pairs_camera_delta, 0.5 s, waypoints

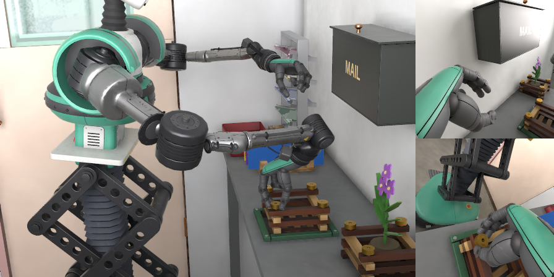R 166 157 1348, 4 95 30, -75 -16 64, 19, tips 16 29 125, 24 63 126, 7 64 125, -10 40 66, -21 39 59. L 252 -142 1618, 9 88 -47, -81 34 49, 32, tips 15 -23 124, 24 -71 125, 6 -70 125, -10 -40 66, -21 -39 59. Base. Camera 641, -4 -96 -29

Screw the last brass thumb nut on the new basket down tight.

R: position x=+0 y=+1 z=+0 rotation rx=+1.3 ry=+29.9 rz=+9.3 grip=-16 thumb thumb_x=+0 thumb_y=+13 thumb_z=-4 index index_x=-1 index_y=-7 index_z=-2 middle middle_x=+0 middle_y=-6 middle_z=-2 ring ring_x=+0 ring_y=+0 ring_z=-5 little little_x=+1 little_y=+1 little_z=-4 | L: position x=+0 y=+0 z=+0 thumb thumb_x=+0 thumb_y=+0 thumb_z=+0 index index_x=+0 index_y=+0 index_z=+0 middle middle_x=+0 middle_y=+0 middle_z=+0 ring ring_x=+0 ring_y=+0 ring_z=+0 little little_x=+1 little_y=+0 little_z=-1 | base forward=+0 left=+0 turn_left=+0.0
